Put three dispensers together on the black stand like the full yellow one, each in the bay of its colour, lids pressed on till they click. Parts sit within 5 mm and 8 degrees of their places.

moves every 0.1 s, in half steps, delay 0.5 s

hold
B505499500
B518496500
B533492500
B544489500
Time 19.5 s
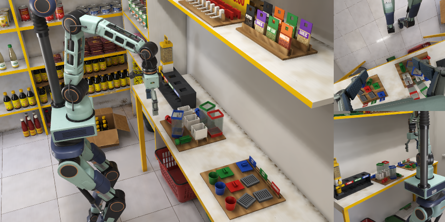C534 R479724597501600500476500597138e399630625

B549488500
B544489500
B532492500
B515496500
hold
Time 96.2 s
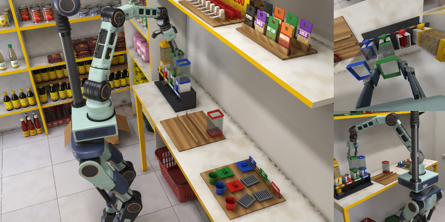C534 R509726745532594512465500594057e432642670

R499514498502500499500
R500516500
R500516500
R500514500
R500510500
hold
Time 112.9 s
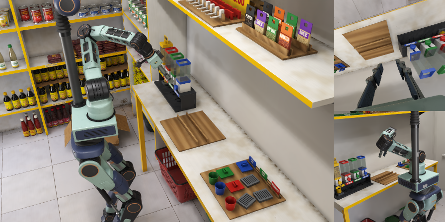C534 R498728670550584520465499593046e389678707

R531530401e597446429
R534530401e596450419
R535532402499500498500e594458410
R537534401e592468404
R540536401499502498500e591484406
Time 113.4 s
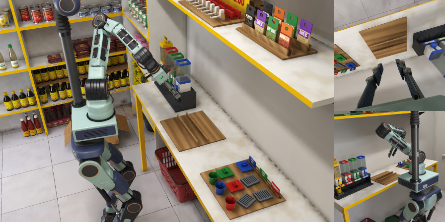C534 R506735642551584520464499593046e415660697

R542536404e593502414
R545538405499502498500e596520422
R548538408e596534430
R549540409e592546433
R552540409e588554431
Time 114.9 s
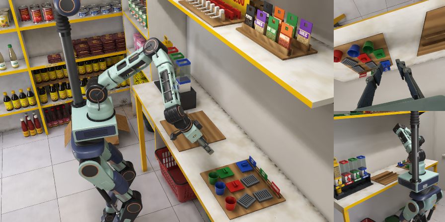C534 R544765566553582521464499593046e484669630

R557544452e506566442
R540542469
R519526489
R508510501
hold
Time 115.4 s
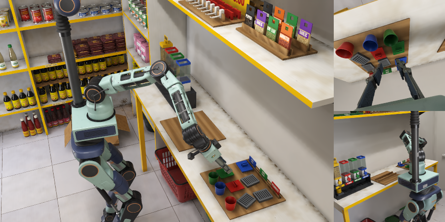C534 R563775546554581521465499594046e492688609

hold
hold
Re493482488
R499502498e482466476
R499500498e478464471
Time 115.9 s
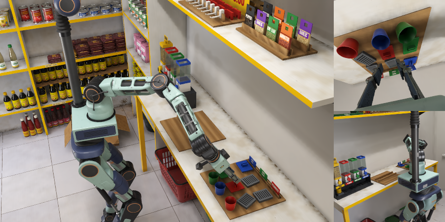C534 R569782540555581521465500594046e492699599

Re478468471
Re477470470
Re475472467
Re473476465
Re473478465
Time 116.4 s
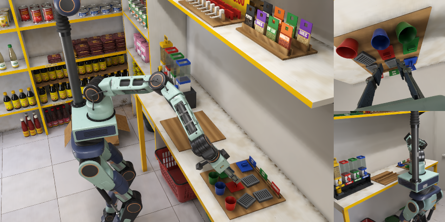C534 R569782540555581520465500594046e490695597

R500500503e475482464
Re475486467
R500500500
hold
hold
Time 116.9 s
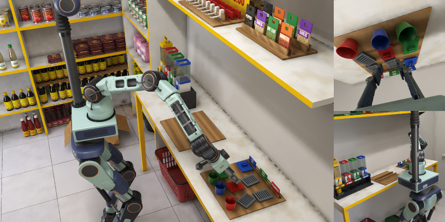C534 R570782540555581520465500594046e484687589

hold
hold
R504516502502498499500
R510532502
R508540501
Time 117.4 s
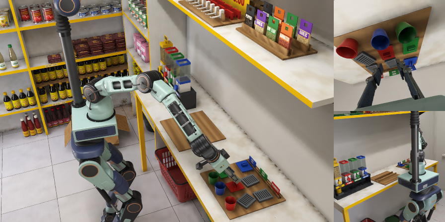C534 R570782540555581520465500594046e479684583

R503538500499500498500
R500532500
R500526500
hold
R500502500
hold
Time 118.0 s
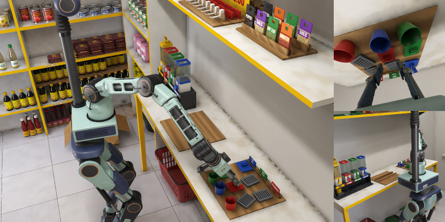C534 R571787540555581521464500593046e480689582

R500500500500500500473
hold
hold
hold
hold
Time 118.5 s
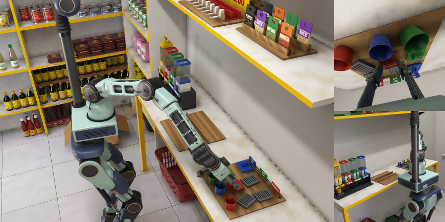C534 R571793540556580521465500593046e480692580

hold
hold
R500490500500500500490
R500478500
R500466500
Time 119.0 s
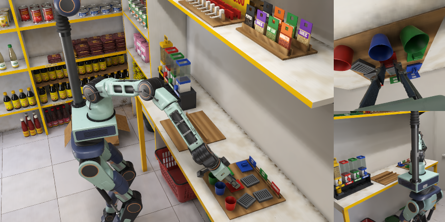C534 R571793540556580521464500593027e480692581

R500466500
R500478500
hold
hold
hold
R494480518
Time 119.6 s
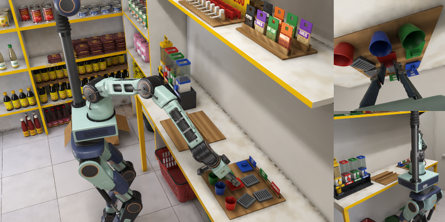C534 R571788540556580521465500594027e480689581

R487458537
R480448564
R474452584
R472456597
R469456599
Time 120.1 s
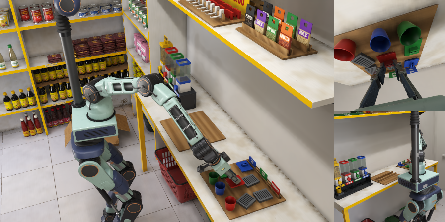C534 R571786540556580521464500593027e479687582

R467458598
R469458597e466436560
R470458598
R469458599
R469458597
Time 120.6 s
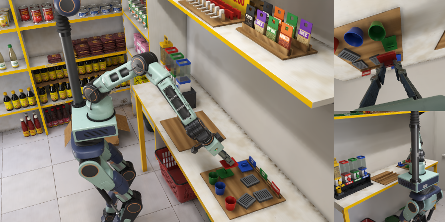C534 R565773561556580520465501594027e474667593

R469458597
R469458597
R469458594
R469458597
R469458597
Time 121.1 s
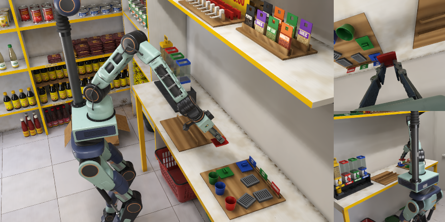C534 R557762585556580520465501594027e463649608

R469458599
R469460597
R469460597
R469460597501500502500
R467460598
